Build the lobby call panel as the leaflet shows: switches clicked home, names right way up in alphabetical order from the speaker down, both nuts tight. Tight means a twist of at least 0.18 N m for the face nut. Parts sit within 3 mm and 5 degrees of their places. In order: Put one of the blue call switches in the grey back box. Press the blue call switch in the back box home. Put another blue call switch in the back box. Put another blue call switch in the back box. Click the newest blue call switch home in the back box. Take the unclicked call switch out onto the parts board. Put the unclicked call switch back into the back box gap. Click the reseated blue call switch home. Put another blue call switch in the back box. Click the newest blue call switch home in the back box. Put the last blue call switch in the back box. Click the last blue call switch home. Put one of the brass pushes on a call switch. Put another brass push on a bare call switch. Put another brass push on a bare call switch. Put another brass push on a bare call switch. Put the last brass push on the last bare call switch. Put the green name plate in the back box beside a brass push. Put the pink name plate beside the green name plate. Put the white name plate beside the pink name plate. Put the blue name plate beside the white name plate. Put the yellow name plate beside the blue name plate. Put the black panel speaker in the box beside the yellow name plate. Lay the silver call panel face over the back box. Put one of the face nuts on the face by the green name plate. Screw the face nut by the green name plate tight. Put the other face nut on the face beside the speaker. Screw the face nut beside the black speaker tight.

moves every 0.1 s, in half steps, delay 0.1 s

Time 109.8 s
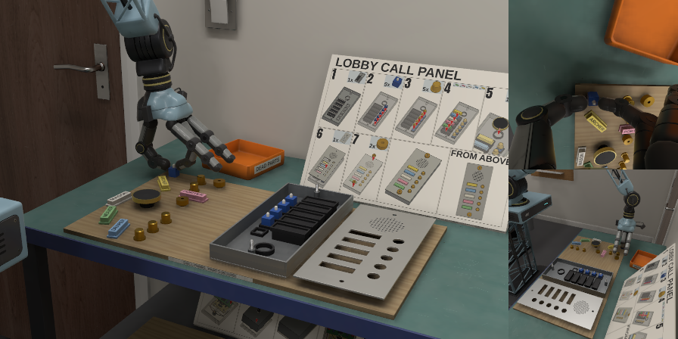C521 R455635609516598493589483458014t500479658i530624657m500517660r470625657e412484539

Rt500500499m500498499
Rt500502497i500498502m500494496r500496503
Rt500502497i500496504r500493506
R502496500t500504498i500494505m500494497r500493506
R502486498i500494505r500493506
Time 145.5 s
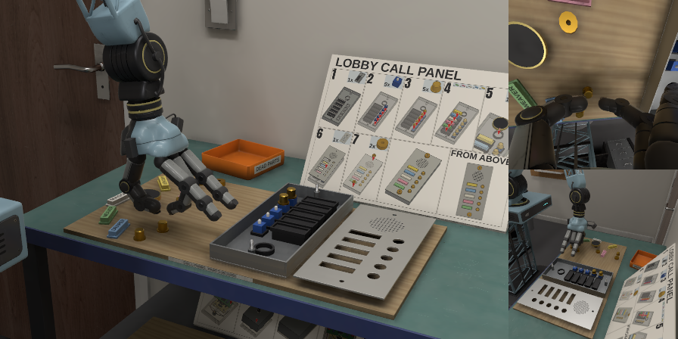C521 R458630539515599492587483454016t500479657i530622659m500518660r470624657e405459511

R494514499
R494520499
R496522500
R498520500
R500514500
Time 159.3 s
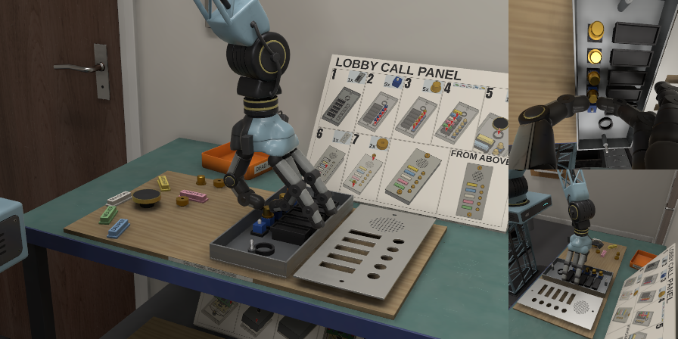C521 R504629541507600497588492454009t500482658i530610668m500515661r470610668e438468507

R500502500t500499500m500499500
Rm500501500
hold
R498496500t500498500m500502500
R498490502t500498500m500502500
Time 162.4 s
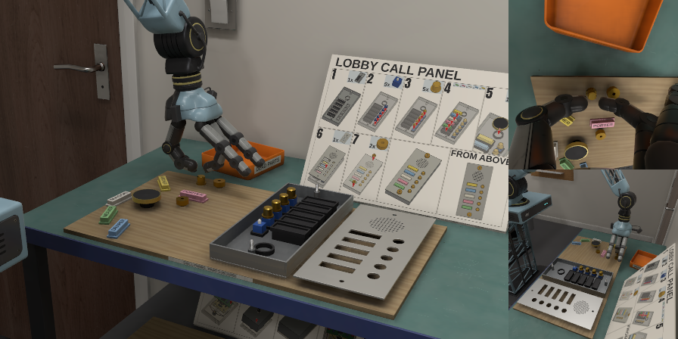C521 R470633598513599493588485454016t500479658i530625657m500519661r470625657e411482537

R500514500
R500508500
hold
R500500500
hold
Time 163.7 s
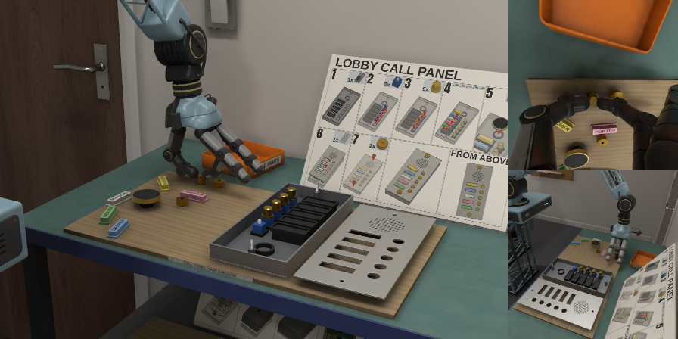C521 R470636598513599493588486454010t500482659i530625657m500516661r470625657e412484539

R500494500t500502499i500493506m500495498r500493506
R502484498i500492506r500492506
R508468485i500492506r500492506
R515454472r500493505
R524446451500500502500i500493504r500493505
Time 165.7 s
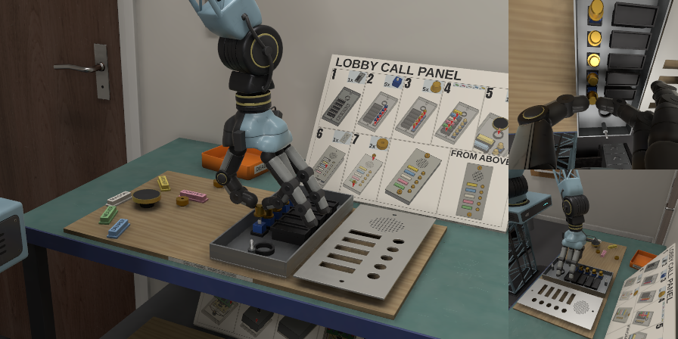C521 R501626535507600496588492454009t500482658i530605671m500514660r470607670e435464503

hold
R500500500
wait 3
R500502498
R500506498
R500506498
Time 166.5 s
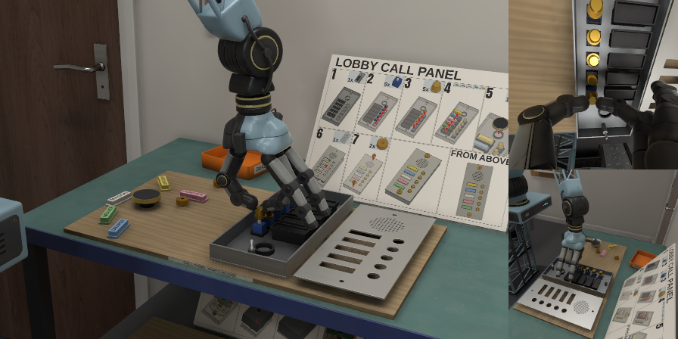C521 R501626534507600496588492454009t500482658i530605671m500514660r470607670e435465503

R500506496
R498504496
R498504498
R498506498
R500504498
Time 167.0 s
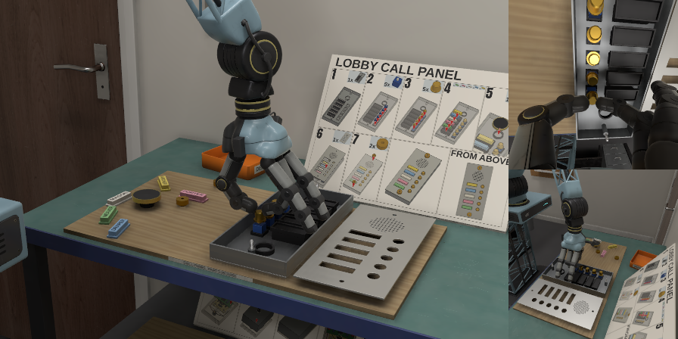C521 R501628534507600496588492454009t500482658i530605671m500514660r470607670e435465503

R500502498
R500502498
R500504500t500503498m500497499
R500504502
hold
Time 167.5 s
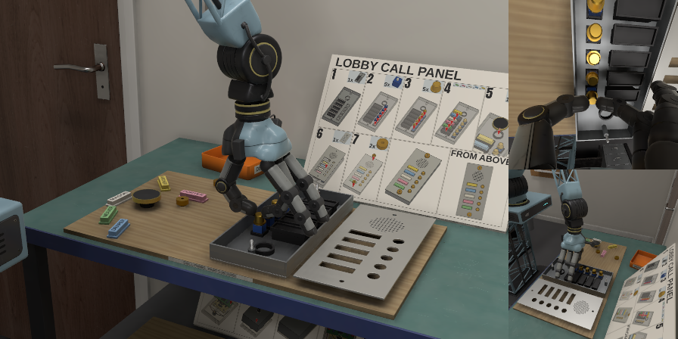C521 R501629534507600496588492454009t500482658i530605671m500514660r470607670e436466504

hold
hold
R500502500t500501499m500498499
R500504500t500500501m500499500
Rt500499500m500501500
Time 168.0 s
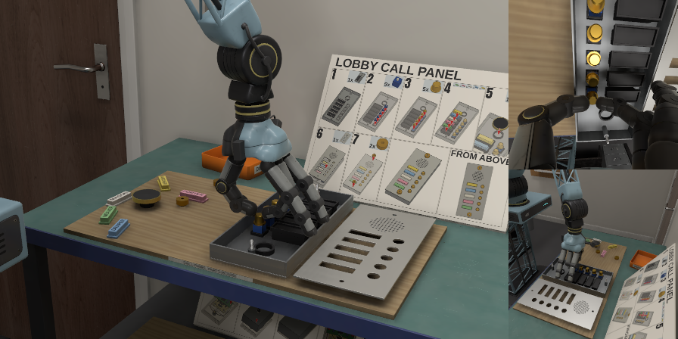C521 R501629534507600496588492454009t500482658i530605671m500514661r470607670e436466504

hold
R500496500t500498500m500502500
R496490500500498502500t500498500m500502500
R480484504502496502500t500497500i500505497m500504500r500504497
R461480509500494500500t500499500i500512492r500510493
R433482516500490498500i500514490m500502500r500513490
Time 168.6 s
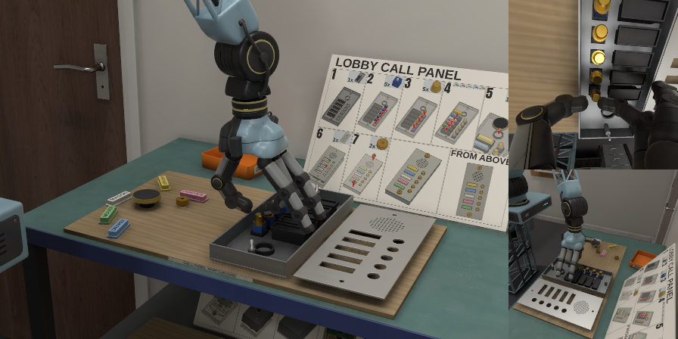C521 R499628534507600497589493455014t500480658i530606671m500517661r470608670e435464502

R410490523500486500500i500513490r500512491
R396496526500484500500i500509493r500508493
R388500527500484500500r500505496
R387500529500484500500i500503497
R387500529498484500500i500501499m500500499r500502498
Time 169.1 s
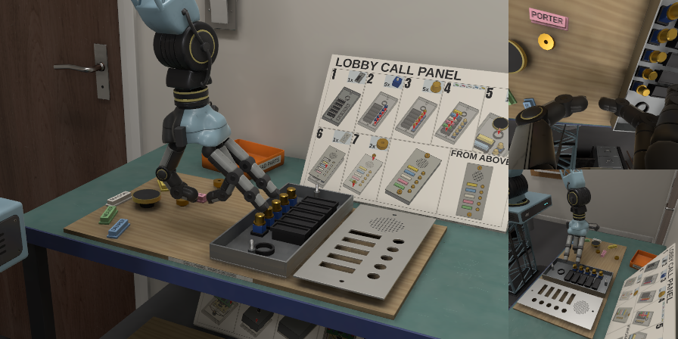C521 R472625542508600498594491468016t500479658i530624658m500519661r470624658e420458503

R387500529500482500500
R386502527500482502500
R392504525500484502500r500504497
R400510526500486500500r500503497
R418520522500488500500r500504497
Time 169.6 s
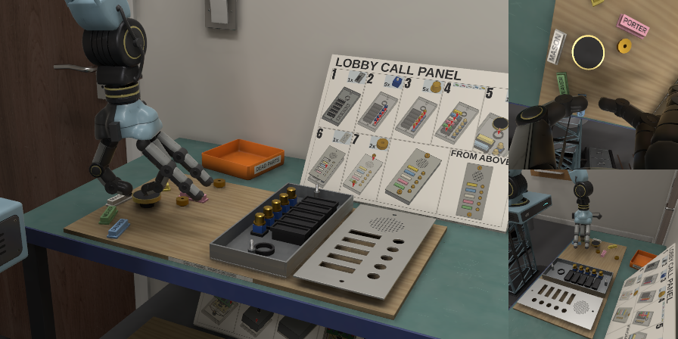C521 R445625549509600499598491482016t500479658i530625657m500519660r470622660e404455505

R441526513500490502500r500501499
R469522508
R486514504
Rr500502498
R500502500
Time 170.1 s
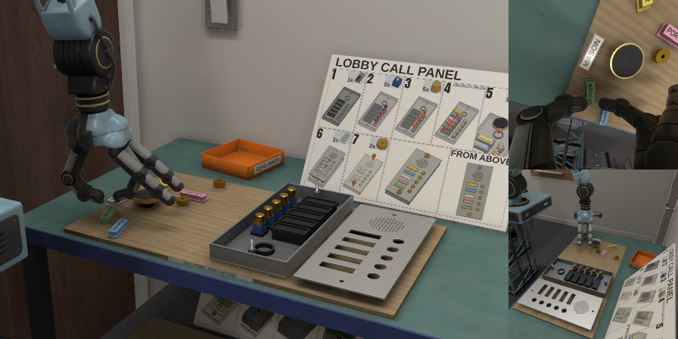C521 R430631553509600499599491489016t500479658i530624657m500519660r470622659e398457510

hold
hold
R500504500
R498508498
R498516498
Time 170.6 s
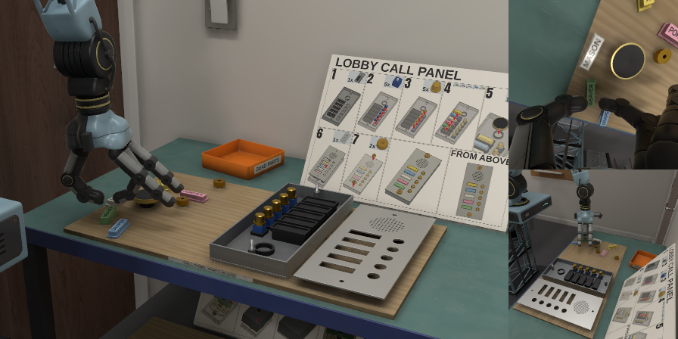C521 R431631553509600500599491489016t500479658i530624657m500519660r470623659e398458511

R498520498
R498520498
R498518498
R500514500
R500508500
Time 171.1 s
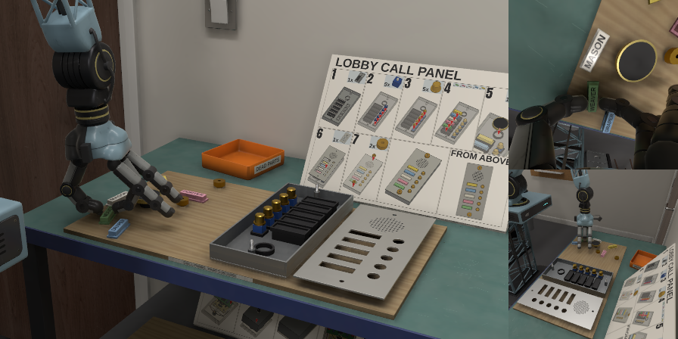C521 R430637553508600499599492489016t500479658i530624657m500519660r470623659e399460515

R500504500
hold
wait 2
Rt500502500m500499500r500502498
Rt500505500m500495500
hold
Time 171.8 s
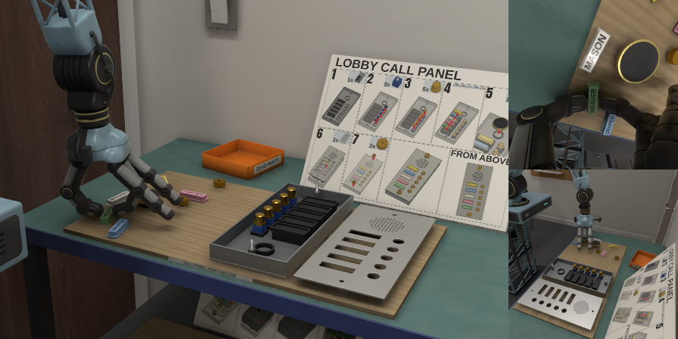C521 R430637553509600500599492489016t500479658i530624657m500519660r470623659e400461516

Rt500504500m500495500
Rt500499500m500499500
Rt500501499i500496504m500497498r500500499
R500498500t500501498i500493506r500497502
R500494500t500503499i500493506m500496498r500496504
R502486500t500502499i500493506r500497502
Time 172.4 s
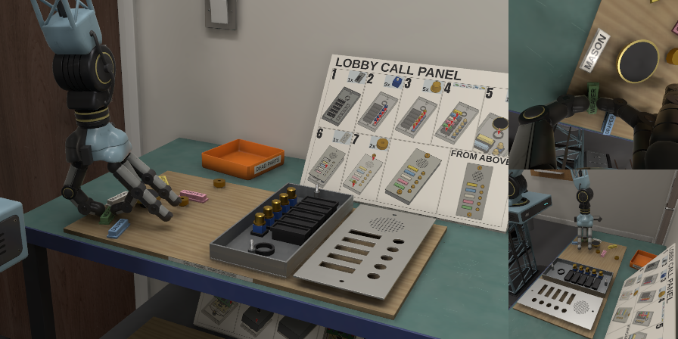C521 R430637553508600500599492489009t500482658i530620661m500515659r470617664e400461516

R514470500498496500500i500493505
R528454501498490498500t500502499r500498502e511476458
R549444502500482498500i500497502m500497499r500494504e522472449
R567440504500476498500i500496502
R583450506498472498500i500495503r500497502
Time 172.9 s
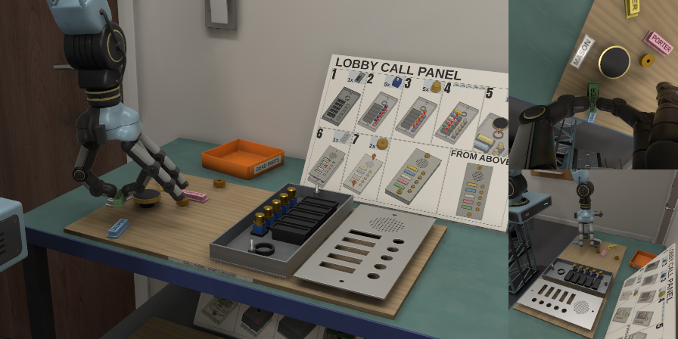C521 R438626553510600500600490499008t500483658i530612667m500514659r470612667e402456507

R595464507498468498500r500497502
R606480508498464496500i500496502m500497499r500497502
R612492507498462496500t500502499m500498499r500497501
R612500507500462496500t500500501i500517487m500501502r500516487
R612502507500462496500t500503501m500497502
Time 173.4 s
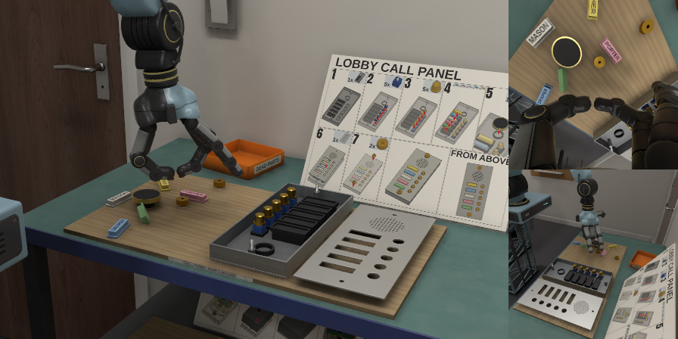C521 R466619555511599501594489532003t500485657i530606670m500511658r470607670e415455500

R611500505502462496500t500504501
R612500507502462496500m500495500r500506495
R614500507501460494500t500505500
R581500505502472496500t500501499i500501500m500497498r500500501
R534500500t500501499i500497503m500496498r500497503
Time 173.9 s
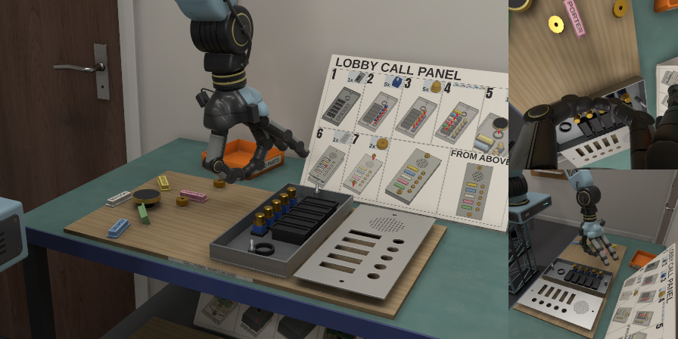C521 R496619556514599506576486563000t500488658i530624657m500509661r470625657e435461497

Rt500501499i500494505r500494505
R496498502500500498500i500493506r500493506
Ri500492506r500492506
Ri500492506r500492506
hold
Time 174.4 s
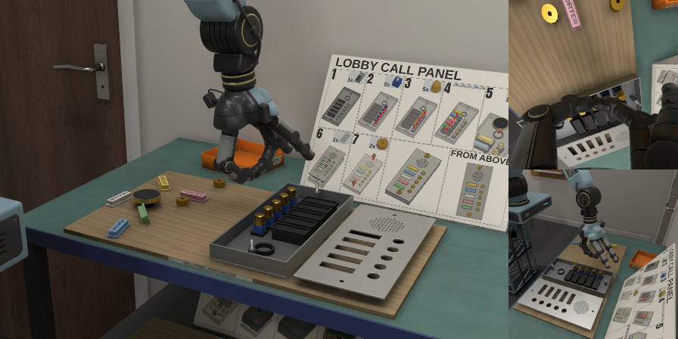C521 R498619556514599506575485565000t500488658i530616664m500508660r470616664e437462496

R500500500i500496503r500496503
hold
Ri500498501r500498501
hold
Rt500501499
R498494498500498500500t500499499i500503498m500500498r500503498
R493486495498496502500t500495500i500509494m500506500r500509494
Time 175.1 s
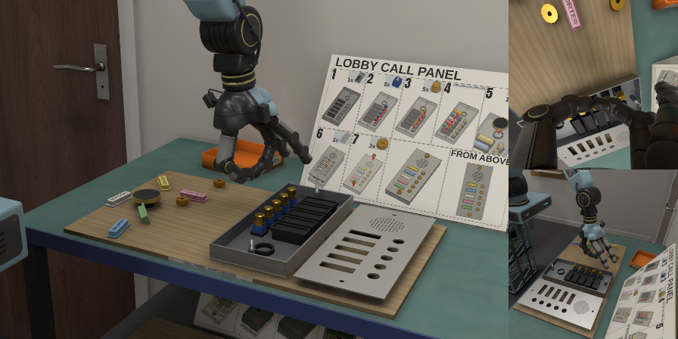C521 R498619556514599506575485565000t500488658i530610668m500508660r470610668e437462496

R480478484493486507500t500491501i500512491m500511500r500512491
R464472472485474512500t500492501i500512491r500512491
R443476456476462515500t500495500
R423484445468450518500
R412494436460442517500
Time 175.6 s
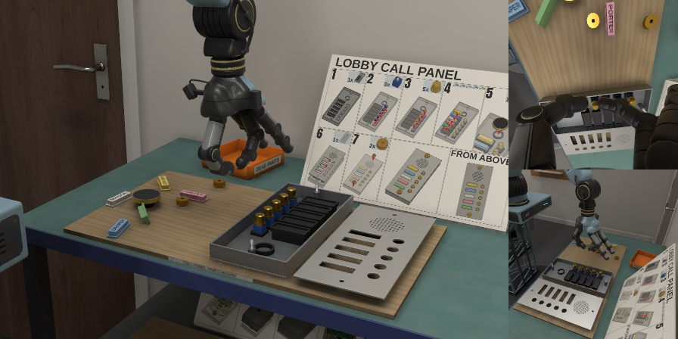C521 R487613548505600496557501582015t500480658i530624657m500518660r470625657e435459491

R408498432455440515500
R404500433455440509500
R404502435454440503500
R415506442458448499500
R430508452465458496500
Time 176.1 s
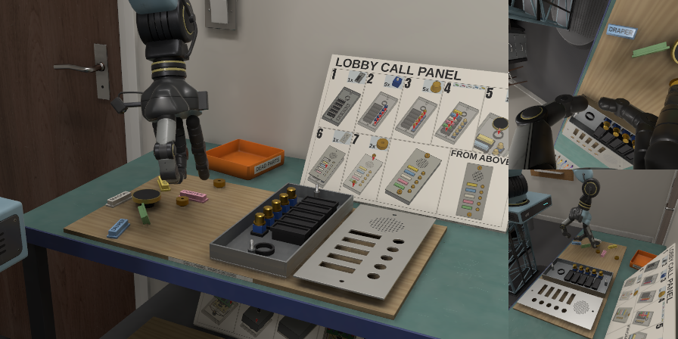C521 R462613530508591460505539592016t500480658i530625657m500519660r470625657e427457495

R454508467477472497500
R474506483488484497500
R489506493
R498504496496498500500
R500500498
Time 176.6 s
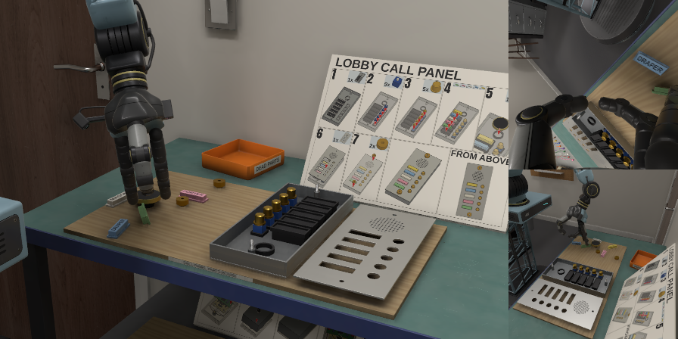C521 R453614524519585450490552585016t500480658i530625657m500519660r470625657e421457501

hold
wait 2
R498502500
R496506500
R496512500
R496516500
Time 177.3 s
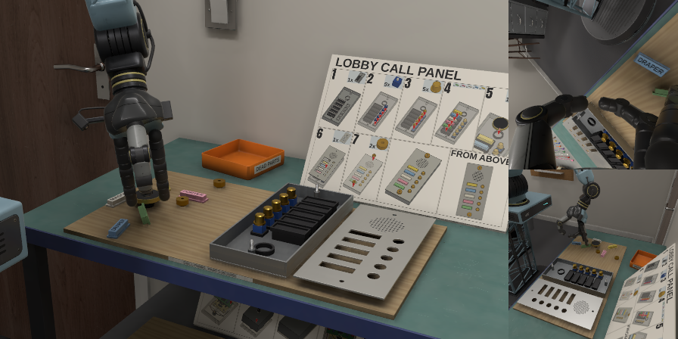C521 R453615524519584449490553584016t500480658i530625657m500519660r470625657e421458502

R496518500
R498520500
R500520500
R500516500e513508507
R500512500
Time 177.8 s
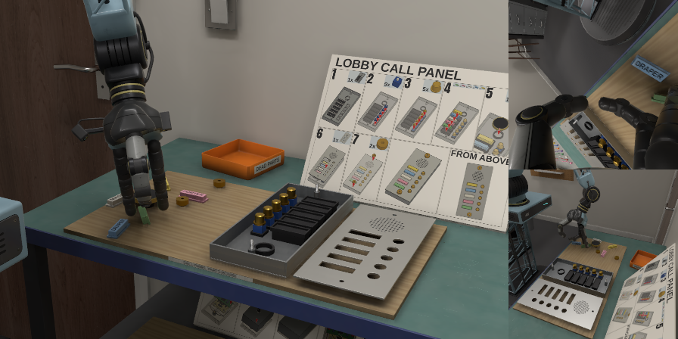C521 R452620525519584449490553584016t500480658i530625657m500519660r470625657e423461505

R500508500
R500504500
hold
hold
R504498500
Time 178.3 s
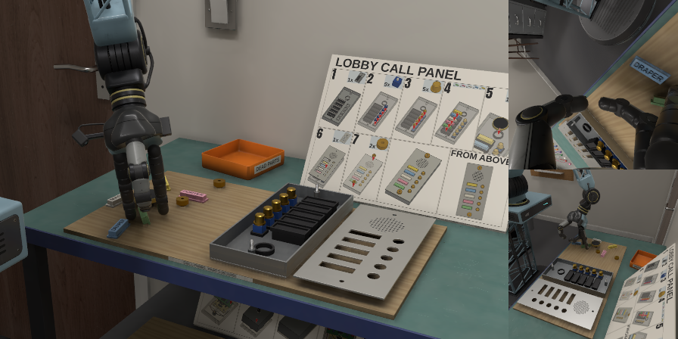C521 R452622525519584449490553584016t500480658i530625657m500519660r470625657e424462506

R506498501
R508498503
R510496503
R510492503
R510492503
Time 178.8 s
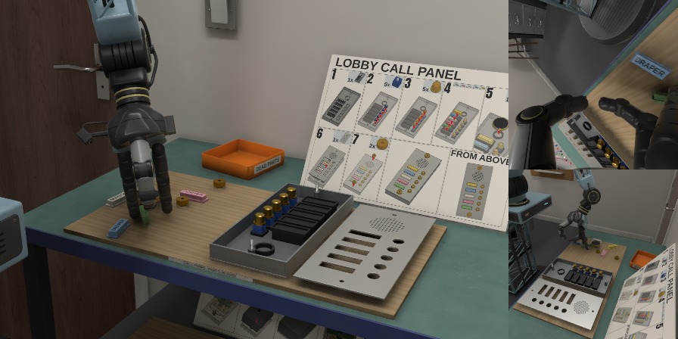C521 R454621525519584449490553584016t500480658i530625657m500519660r470625657e425462506

R511494505
R511494505
R510496503
R510496503
R510494503
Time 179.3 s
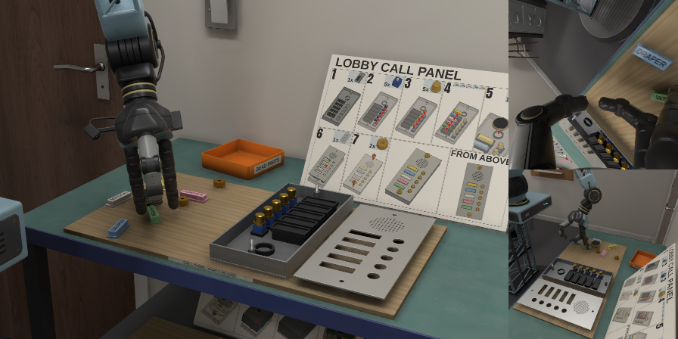C521 R457620526519584449490553584016t500480658i530625657m500519660r470625657e425461505

R510490503
R506482501
R502474502
R500474500
R500478500
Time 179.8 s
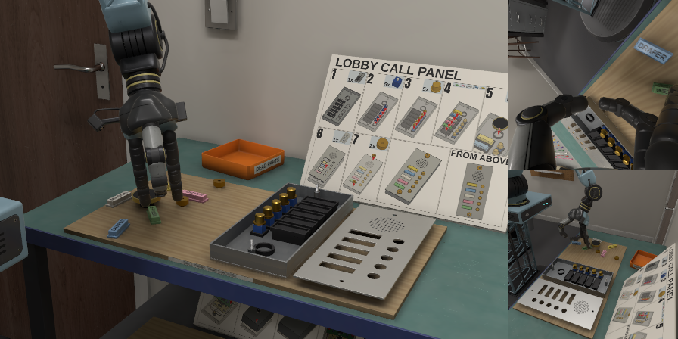C521 R459615527519584449490553584016t500480658i530625657m500519660r470625657e425460503

R500488500
hold
hold
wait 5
R500494502502502500500
R500490504504508502500
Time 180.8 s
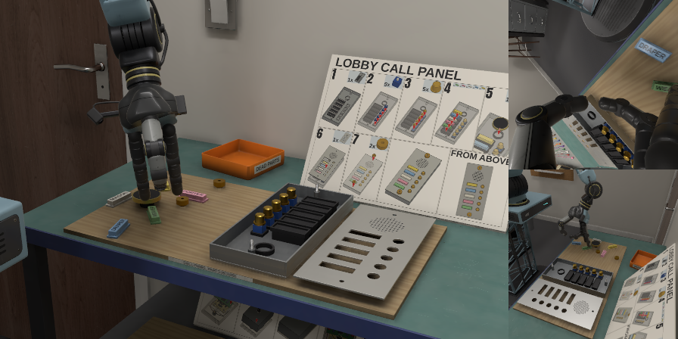C521 R459613527519584449490553584016t500480658i530625657m500519660r470625657e423458501

R498486514510524503500
R495486525519540504500
R492490537527560505500
R489494546534574502500
R488500552538582496500
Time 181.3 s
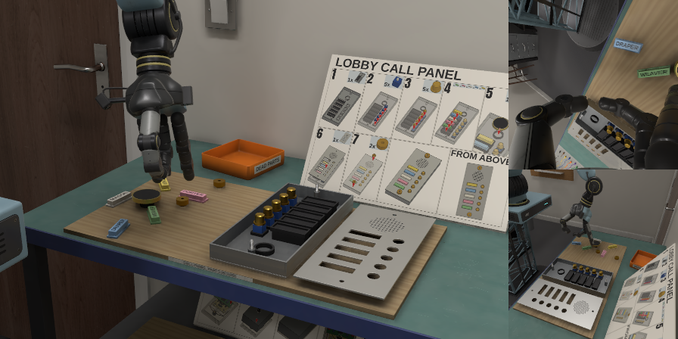C521 R457610532503591458515541590016t500480658i530625657m500519660r470625657e424456496

R484504552539584491500
R483518548535580486500
R487534542530574482500
R485552540524564483500
R486564534520554484500
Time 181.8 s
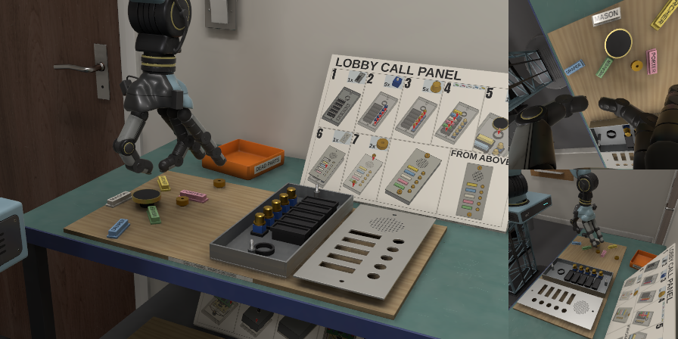C521 R454614546495599491578509562016t500480658i530625657m500519660r470625657e420453492

R489566527514544484500
R490558521510534485500
R491540513507522489500
R495524507505510495500
R498510500502504498500
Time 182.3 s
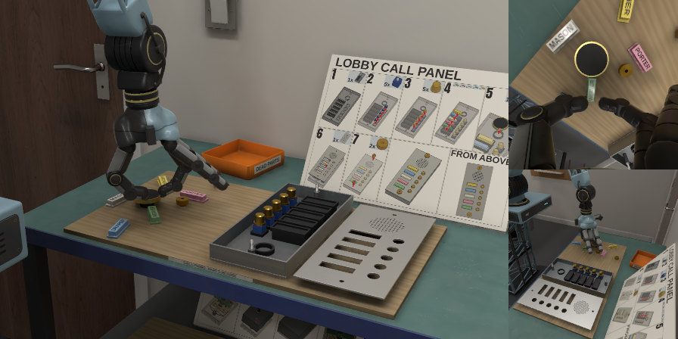C521 R451629554507600501596493529016t500480658i530625657m500519660r470625657e416458505

R500504498
R498502500
hold
hold
hold
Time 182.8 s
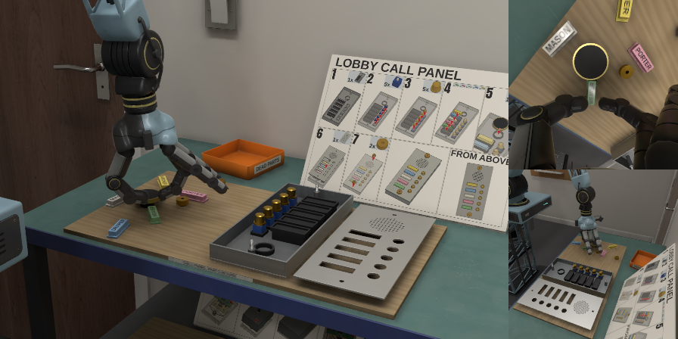C521 R451630554508600502596492527016t500480658i530625657m500519660r470625657e415459507

R500504500
R500508500
R500516500
R500520500
R500520500
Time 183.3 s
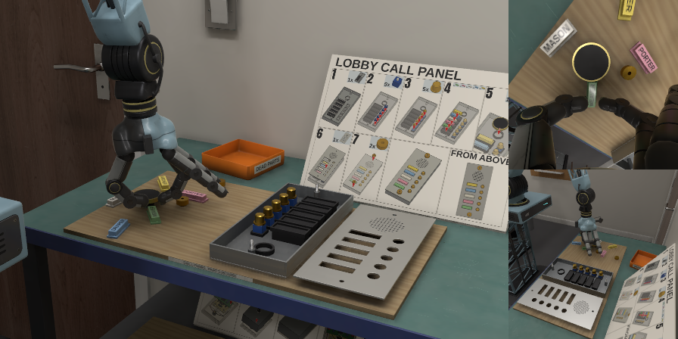C521 R451633554508600502596492527016t500480658i530625657m500519660r470625657e416460508

R500518500502498500500
R500514500
R500508500500500500500
R500504500
hold
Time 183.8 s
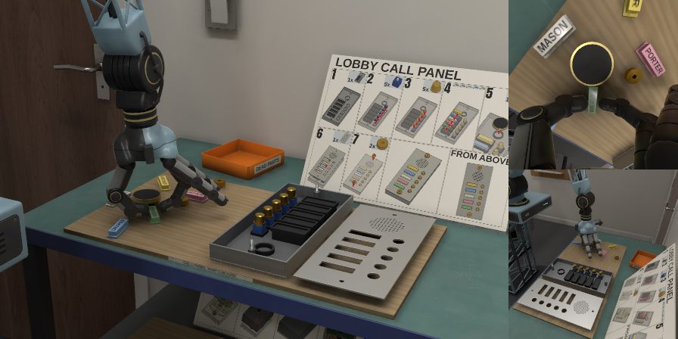C521 R451637554508600502596492528016t500480658i530625657m500519660r470625657e418462512

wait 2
Rt500502500m500498500
Rt500506500m500495500
Rm500495500
Rm500495500
Rt500499500m500499499
Rt500500498i500497502m500496497r500497503
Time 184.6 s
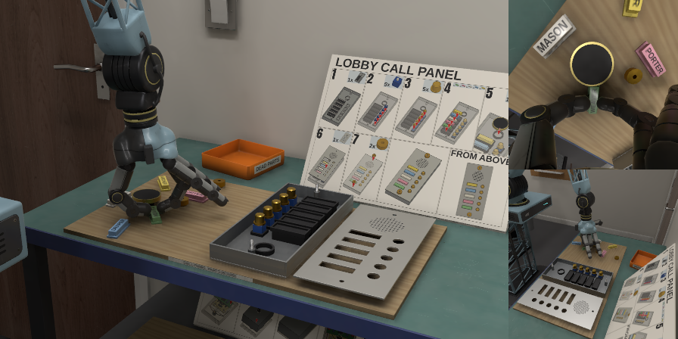C521 R451637554508600502596491527009t500484658i530625657m500516661r470625657e418463512

R500500500i500494505r500494505
R500494500t500502499i500493506m500496498r500492507
R502484500i500492506r500493506
R514468500500496500500i500492506r500493506
R530454500500490498500i500492506m500497499r500496503
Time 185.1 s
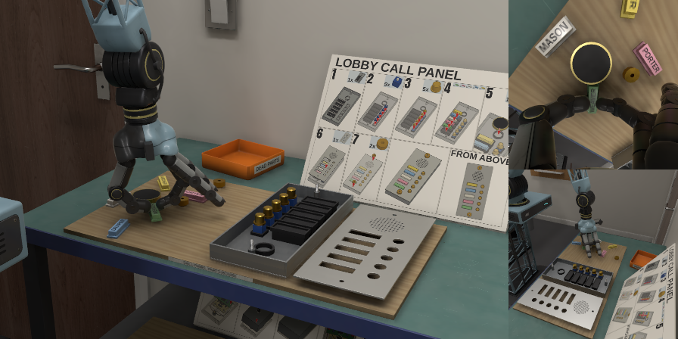C521 R451635554508600502596491527008t500483657i530618663m500514659r470618663e417462511

R551444502500484498500i500492505
R571440506500478498500
R591452507500474496500r500498501
R602468508500470496500i500498501r500497502e553504470
R608484508500468496500e564514478
